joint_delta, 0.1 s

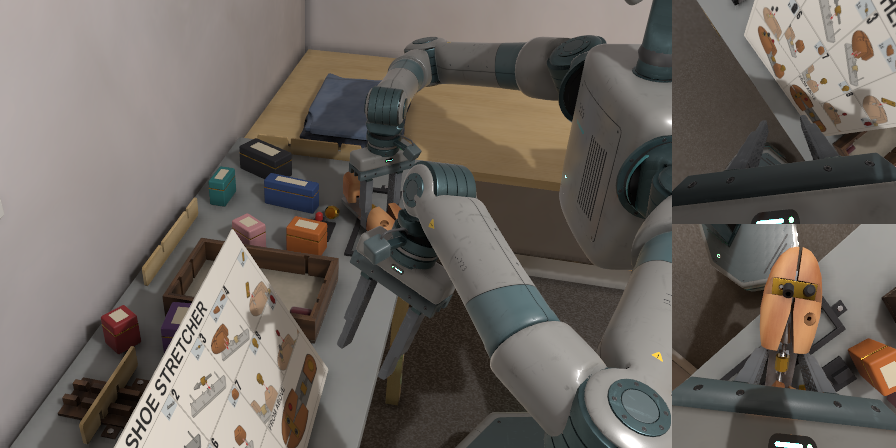R joints 61 57 -70 134 -105 97 -44, 434 -268 29, 1 0 -100, 89 46 1, 52. L joints 84 62 -70 135 81 -100 121, 502 312 191, 30 5 -95, 75 -63 20, 60. Torso joints 678. Base. Camera 582 1069 905, -4 -83 -55, -100 3 2

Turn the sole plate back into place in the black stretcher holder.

R498505507497503502552490 B500500500
